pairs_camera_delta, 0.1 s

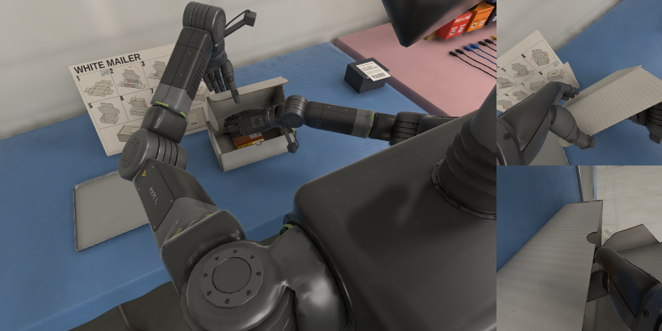R -7 -124 942, -21 -6 97, -95 24 -19, 95, tips 13 0 126, 27 107 123, 4 113 121, -13 114 118, -28 110 98. L -47 -199 760, 31 77 56, 30 47 -83, 96, tips 16 8 123, 21 -105 124, 4 -105 126, -13 -106 121, -28 -103 103. Base. Camera 1454, -6 -63 -77

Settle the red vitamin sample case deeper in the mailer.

R: position x=+1 y=+3 z=+0 rotation rx=-0.1 ry=+0.4 rz=-0.4 grip=-15 thumb thumb_x=+0 thumb_y=+6 thumb_z=+1 index index_x=+0 index_y=-3 index_z=+2 middle middle_x=+0 middle_y=-1 middle_z=+0 ring ring_x=+0 ring_y=+0 ring_z=+0 little little_x=+0 little_y=+1 little_z=+0 | L: position x=+0 y=+0 z=+0 rotation rx=-0.1 ry=-0.1 rz=+0.0 thumb thumb_x=+0 thumb_y=-1 thumb_z=+1 index index_x=+1 index_y=+0 index_z=+1 middle middle_x=+0 middle_y=+0 middle_z=+0 ring ring_x=+0 ring_y=+0 ring_z=+0 little little_x=+0 little_y=+1 little_z=+0 | base forward=+0 left=+0 turn_left=+0.0
